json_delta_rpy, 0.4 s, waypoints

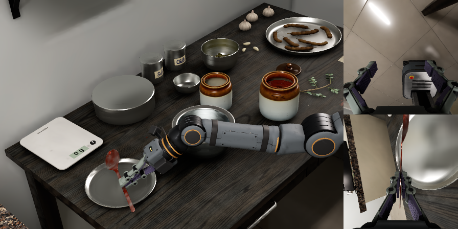R 841 -209 824, 80 12 -59, -56 -24 -80, 2. L 531 216 600, 0 0 -100, 0 -100 0, 106. Camera 648 910 1846, 4 -81 -59, -100 0 -7

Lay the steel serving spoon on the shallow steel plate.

{"right": {"position": {"x": -9.9, "y": 0.4, "z": -25.7}, "rotation": {"roll": -1.3, "pitch": 8.1, "yaw": 2.4}, "grip": 0.00}, "left": {"rotation": {"roll": 0.0, "pitch": -0.1, "yaw": 0.0}}}
